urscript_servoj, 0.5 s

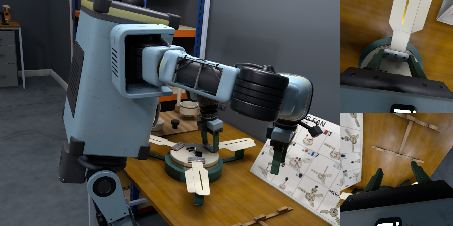R joints 103 73 -107 115 -96 77 -88, 381 -379 205, 0 0 -100, -76 -65 0, 74. L joints 77 13 -99 103 54 -85 -75, 362 4 94, 18 4 -98, 18 -98 0, 63. Torso joints 506. Base. Camera -259 -1112 668, 34 88 -34, 94 -34 6
servoj([1.7955, 1.2674, -1.8605, 2.0109, -1.6695, 1.3405, -1.5290]) # right
rq_move(84) # right
servoj([1.3399, 0.2344, -1.7195, 1.8015, 0.9469, -1.4864, -1.3129]) # left
rq_move(108) # left
set_torso([0.506])
set_base([0.000, 0.000, 0.0000])

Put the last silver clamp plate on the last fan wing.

servoj([1.3397, 0.2345, -1.7197, 1.8006, 0.9468, -1.4858, -1.3136]) # left
rq_move(73) # left
